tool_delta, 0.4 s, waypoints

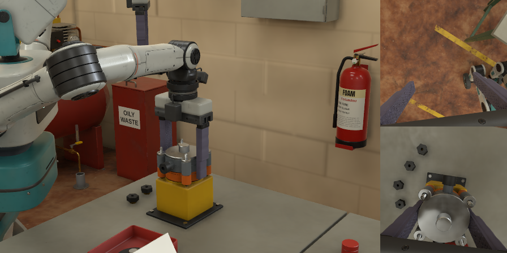R -21 463 1167, 0 100 0, 78 0 -63, 88. L -153 277 1742, 0 100 0, 1 0 -100, 128. Camera 572, 0 30 95, 100 2 0

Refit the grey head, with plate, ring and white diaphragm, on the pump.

R500500502500500500516 L500500500
